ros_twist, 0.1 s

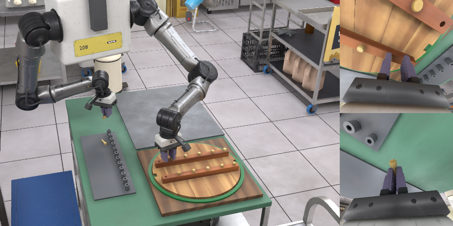R 33 43 918, 1 13 -99, -84 -54 -7, 6. L 468 104 924, 0 0 -100, 0 -100 0, 25. Base. Camera 1705 -666 1982, -73 46 -51, 52 85 1

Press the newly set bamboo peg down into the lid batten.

right_twist: {linear: {x: 0.226, y: 0.005, z: 0.025}, angular: {x: 0.47, y: -0.42, z: 1.79}}
right_gripper: {position: 0.000}
left_twist: {linear: {x: -0.025, y: -0.003, z: 0.099}, angular: {x: -0.15, y: -0.01, z: 0.01}}
left_gripper: {position: 0.024}
cmd_vel: {linear: {x: 0.000, y: 0.000}, angular: {z: 0.00}}
